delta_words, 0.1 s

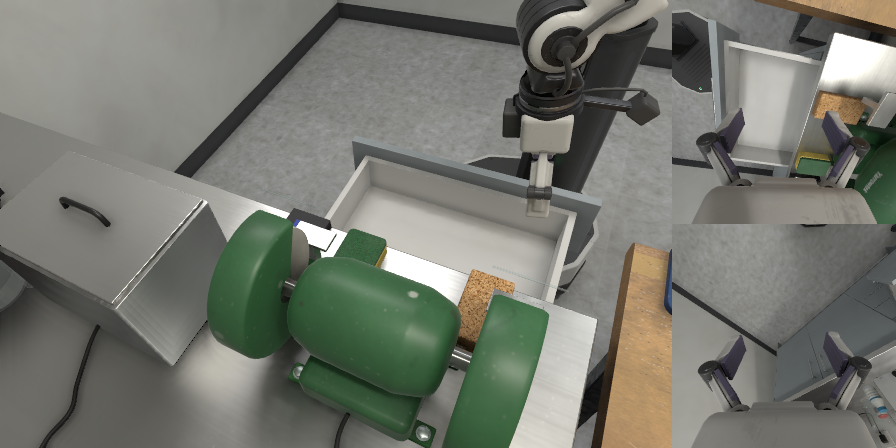R -144 343 1096, 0 100 0, 30 0 -95, 96. L 220 468 419, 14 99 -5, -32 0 -95, 96. Camera 1521, -8 78 62, 99 11 0

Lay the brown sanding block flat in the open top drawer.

R right 0 tipaway 0 L left 5 down 8 near 7 tipnear 1 cw 10 tipright 2 close 3
